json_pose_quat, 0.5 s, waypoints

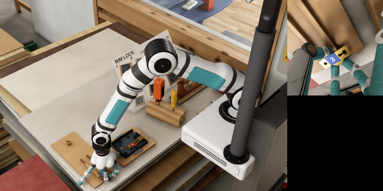R 395 419 24, 0 0 -100, -100 -2 0, 27, tips 0 -22 147, 111 -36 131, 14 18 147, -12 16 147, -110 -36 132. Base. Camera -429 1007 1303, 54 -54 -64, -71 -71 0
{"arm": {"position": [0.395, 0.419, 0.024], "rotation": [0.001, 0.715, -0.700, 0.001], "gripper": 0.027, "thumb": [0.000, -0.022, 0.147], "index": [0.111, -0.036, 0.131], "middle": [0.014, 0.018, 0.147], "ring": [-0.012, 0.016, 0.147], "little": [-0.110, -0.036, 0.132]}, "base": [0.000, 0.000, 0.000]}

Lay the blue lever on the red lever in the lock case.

{"arm": {"position": [0.395, 0.419, 0.023], "gripper": 0.010, "thumb": [0.000, -0.011, 0.143], "index": [0.102, -0.033, 0.139], "middle": [0.008, 0.010, 0.143], "ring": [-0.008, 0.012, 0.144], "little": [-0.102, -0.033, 0.138]}}
